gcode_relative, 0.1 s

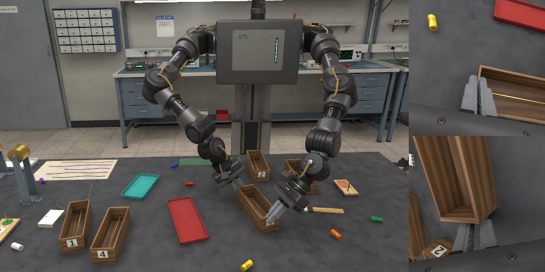R 512 -61 23, -7 53 -84, 32 -79 -52, 11. L 700 17 46, 25 -63 -74, -93 -37 0, 3. Base. Camera 1492 -102 635, -92 -9 -37, -9 100 -2

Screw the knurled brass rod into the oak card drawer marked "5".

T1 G91 G1 X-0.8 Y-0.5 Z0.0 A0.0 B0.0 C0.0 S0.0
T2 G91 G1 X0.0 Y0.0 Z0.0 A0.0 B0.0 C0.0 S0.2
